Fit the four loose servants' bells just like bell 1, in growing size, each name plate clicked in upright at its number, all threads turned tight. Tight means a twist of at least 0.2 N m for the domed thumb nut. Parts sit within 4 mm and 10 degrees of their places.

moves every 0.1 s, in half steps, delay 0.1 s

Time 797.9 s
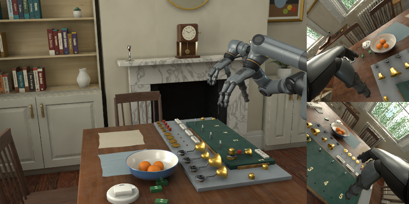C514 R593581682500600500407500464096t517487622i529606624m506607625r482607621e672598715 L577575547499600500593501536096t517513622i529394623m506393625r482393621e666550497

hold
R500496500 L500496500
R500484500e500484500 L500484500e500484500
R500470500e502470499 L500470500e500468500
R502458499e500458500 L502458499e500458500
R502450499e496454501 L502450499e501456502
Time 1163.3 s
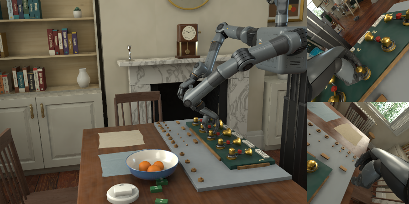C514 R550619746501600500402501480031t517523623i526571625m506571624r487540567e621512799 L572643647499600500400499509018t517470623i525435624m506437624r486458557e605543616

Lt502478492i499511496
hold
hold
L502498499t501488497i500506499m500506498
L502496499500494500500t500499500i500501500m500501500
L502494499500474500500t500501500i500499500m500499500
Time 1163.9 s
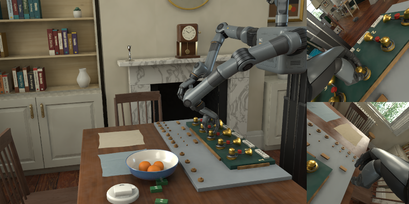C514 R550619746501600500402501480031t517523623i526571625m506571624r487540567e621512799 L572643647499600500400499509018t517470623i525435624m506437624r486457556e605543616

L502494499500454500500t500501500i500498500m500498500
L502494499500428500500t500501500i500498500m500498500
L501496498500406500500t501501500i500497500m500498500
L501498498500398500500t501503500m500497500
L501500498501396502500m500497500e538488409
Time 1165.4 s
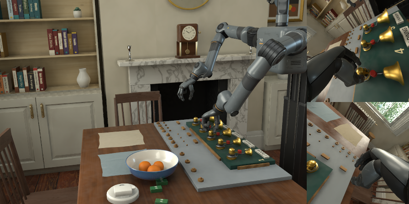C514 R550618746501600500402501480031t517523623i526571625m506571624r487540567e621512799 L573641648499600500574501433031t517477623i526430624m506429625r487460566e622531578

L501500498496396501500
L505502497498396499500
L504502499498396501500e481554538
L502502501496396501500
L501504502498398499500e481560555
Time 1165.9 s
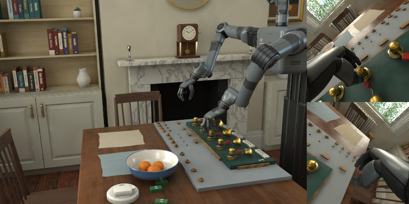C514 R550618746501600500402501480031t517523623i526571625m506571624r487540567e621512799 L573641647499600499597501525031t517477623i526430624m506429625r487460566e618538584

L501506502498400499500
L501506502498410501500
L502506501498426499500e497542542
L502502499498456499500
hold
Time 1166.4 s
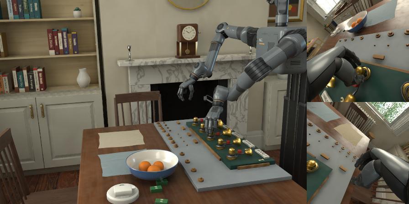C514 R550618746501600500402501480031t517523623i526571625m506571624r487540567e621512799 L574642647500600499544501590031t517477623i526430624m506429625r487460566e615553597

hold
hold
Lt500496500i500504500m500505500
L501500502
L501500502500502500500t500496500i500504500m500505500
Lt500496500i500504500m500505500
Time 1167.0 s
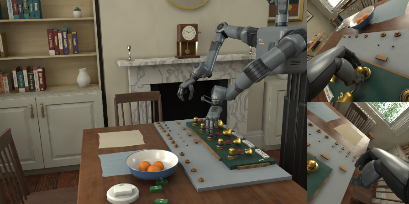C514 R550618746501600500402501480031t517523623i526571625m506571624r487540567e621512799 L574642647500600498538502592025t517474623i525432625m506433625r487460566e615554598

L500500500500506500500i500499500m500505500
L500500500500514500500i500502499m500502499
L502500499500534500500t501488497i499507498m500505497r500500498
L500500500500558500500t501487496m500506497r500500497e501468471
L500500500500582500500t502485495i499508498m500507497
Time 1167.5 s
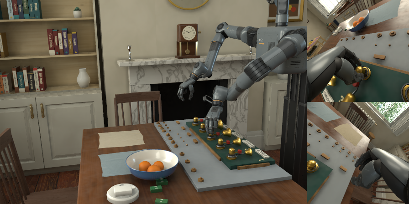C514 R550618746501600500402501480031t517523623i526571625m506571624r487540567e621512799 L574642647500600497551502586020t517472623i525434624m506436624r487460566e615552596

L500500500502600501500t502484495i499509498m500508497r500500497e508442450
L500500500502608499500t502481494i499510497m500509496r500500497
L500498500502608499500t502479493i499511497m500510496e517442454
L500498500502608499500t502478492r500500497
L501498502502610499500t502476492i499513497m500512496e520458466
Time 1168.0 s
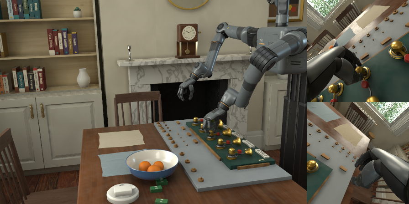C514 R550618745501600500402501480031t517523623i526571625m506571624r487540567e621512799 L574643647499600498599501513018t517470623i525435624m506437624r487459561e618538584

L501498502502610499500r500499497
L501498502502608499500
L501500502502608499500
L502500499501606498500i499512496m500511495r500499499
L501500498499596498500
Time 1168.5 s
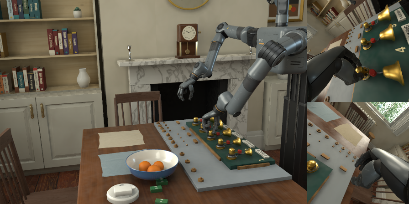C514 R550618746501600500402501480031t517523623i526571625m506571624r487540567e621512799 L573643647498600498561500421018t516471623i525436625m506438624r487459558e624534576

L502500499501578498500
L502500499501544498500
hold
R501498498 L502498499500502500500
hold
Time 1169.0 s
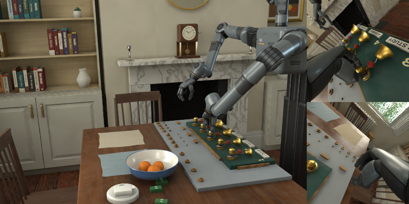C514 R550619746501600500402501480031t517523623i526571625m506571624r487540567e621512799 L573643647499600499509499400018t517470623i525435625m506437624r487458557e622539579

Lt503472489i499515495m500513494
L502500501500502500500t504466485i498519493m500517492
L502500501500504500500t504465483i498520492m500517491
L502500501500512500500r500499499
L502500501500520500500
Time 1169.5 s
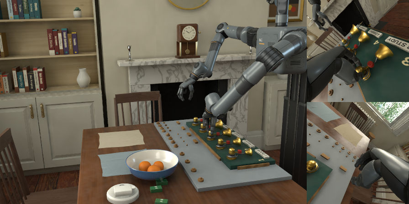C514 R550618746501600500402501480031t517523623i526571625m506571624r487540567e621512799 L573643647499600499507499400017t517470623i525435625m506437624r487458557e622539579

R501500502 L502498501499534498500
L504498501499546498500
L504498501500550500500
L506498498500552500500
L506498498500554500500
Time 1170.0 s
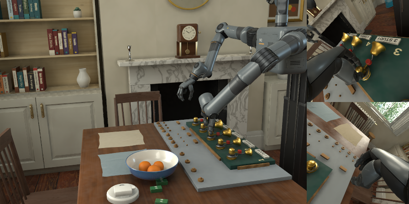C514 R549619746501600500402501480031t517523623i526571625m506571624r487540567e621512799 L573643647499600499473499404017t517470623i525436625m506437624r486457556e618541585

L506498498498554501500
L506498498498552501500
R504498499 L506498498499552498500
L505498497499554498500
L505498497498552501500t501465484
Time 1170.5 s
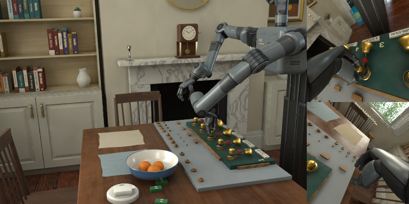C514 R549619746501600500402501480031t517523623i526571625m506571624r487540567e621512799 L573643647499600500431499428017t519470623i525435625m506438624r486457556e612543596

R501498498 L505498495498546501500
L505498495498538501500
L505498495498524501500
hold
hold
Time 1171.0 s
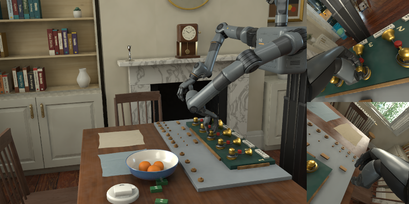C514 R549619746501600500402501480031t517523623i526571625m506571624r487540567e621512799 L572643648498600500410499457017t520469623i525435625m506438624r486457556e608544605

Lt498473490i499516495m500512495
Lt499490497i500505498m500504498
R504498499 Lt500501500i500499500m500499500
Lt500501500i500499500m500498500
Lt500501500i500498500m500498500
L503500495500502500500t500501499i500497500m500498499
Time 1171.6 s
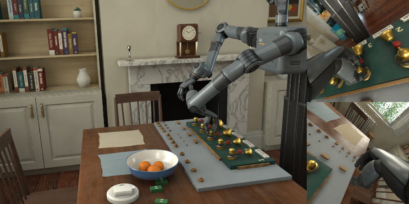C514 R550619746501600500402501480031t517523623i526571625m506571624r487540567e621512799 L573643647499600499409498458022t520472623i525434625m506436625r486457556e608544605

Lt500505499i501494500m500495499r500501502
Lt498508500i501494500m500492500r500502505
Lt497506501i500497500r500503506
Lt497503501i500499500m500496501r500502507
L499498502m500499500r500501505
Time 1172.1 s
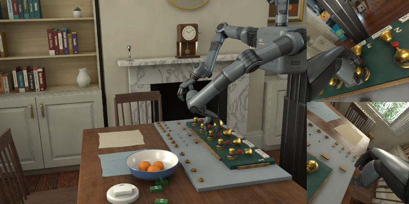C514 R550619745501600500402501480031t517523623i526571625m506571624r487540567e621512799 L573643646499600499409499458036t518479623i526427625m506427624r487459561e608543605

L501488502m500501500r500500504
L500478500500498500500m500501500
L499472498500486500500
L501470498500470500500
L506466490500454500500
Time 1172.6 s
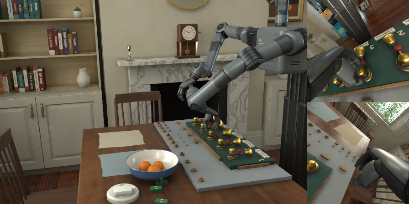C514 R550619746501600500402501480031t517523623i526571625m506571624r487540567e621512799 L573638647499600499413498452036t517480624i526427625m506428625r487460566e608540602

L509466485500442500500
L509464481500432500500
L513460478502428499500
L513460478502426499500
L513460478500422500500
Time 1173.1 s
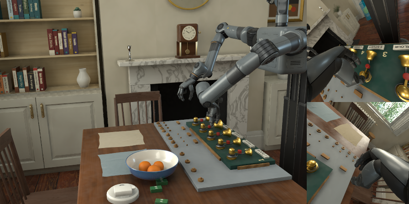C514 R550618746501600500402501480031t517523623i526571625m506571624r487540567e621512799 L576628642498600499456498410036t517480624i526427625m506428625r487460566e618532583

L513460478500420500500
L515462478502418499500
L515464478502418499500
L515464478500418500500
L513466480500420500500
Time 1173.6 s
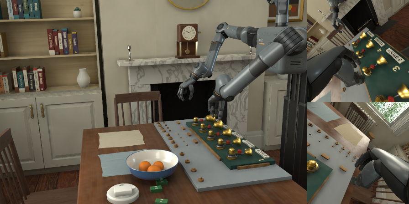C514 R550618746501600500402501480031t517523623i526571625m506571624r487540567e621512799 L580618636499600499532499405036t517480624i526427625m506428625r487460566e636519567

L511470485500428500500
L508480490500448500500
L504490493500466500500
L501494496500474500500e491470515
L499492498502478499500e508494498
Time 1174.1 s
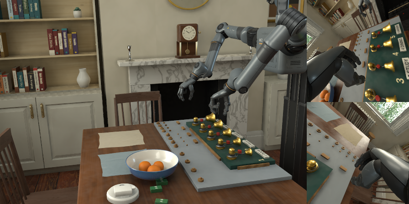C514 R550619746501600500402501480031t517523623i526571625m506571624r487540567e621512799 L582611633498600499575501434036t517480624i526427625m506428625r487460566e639501568

L504496493500478500500e516506490
L506498490498474501500e517506487
L504500493500458500500e515514486
L503502495500450500500e508526490
L501502496498468501500
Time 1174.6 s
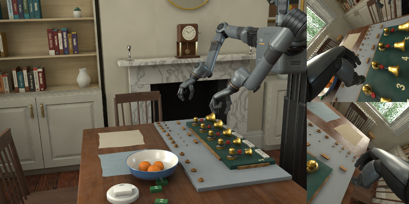C514 R550618746501600500402501480031t517523623i526571625m506571624r487540567e621512799 L583611631499600499591500460036t517480624i526427625m506428625r487460566e642502567

hold
L500500500
hold
hold
hold
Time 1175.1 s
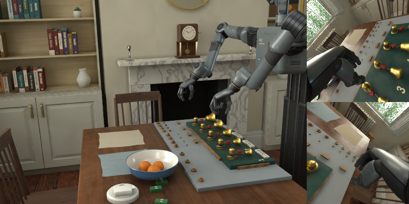C514 R550618746501600500402501480031t517523623i526571625m506571624r487540567e621512799 L583611630499600498595500468036t517480624i526427625m506428625r487460566e642504566

hold
hold
hold
hold
hold
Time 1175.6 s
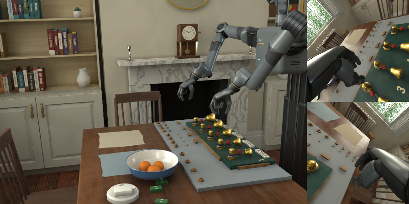C514 R550618746501600500402501480031t517523623i526571625m506571624r487540567e621512799 L583611630499600498595500468036t517480624i526427625m506428625r487460566e642504566

done
